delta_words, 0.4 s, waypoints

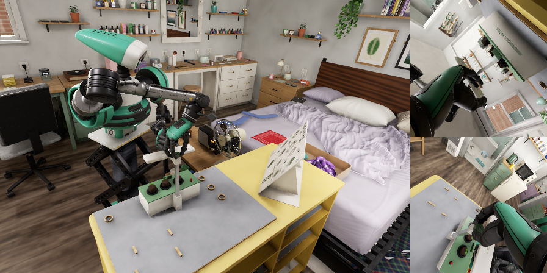R -75 493 750, 0 100 0, -81 0 -59, 18, tips 15 30 124, 23 59 125, 6 67 126, -10 43 56, -22 41 51. L -106 587 938, 86 1 -51, 51 0 86, 30, tips 15 -24 124, 23 -70 125, 6 -70 126, -10 -40 66, -21 -39 60. Base. Camera 1583, 3 48 88, 100 -6 0

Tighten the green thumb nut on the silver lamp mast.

R left 3 down 1 away 3 tipaway 1 ccw 29 open 19t500492500i500517500m500506499r500498506l500499505 L up 1 away 1 close 1t500500500i500500500m500500500r500500499l500500499 B500500500
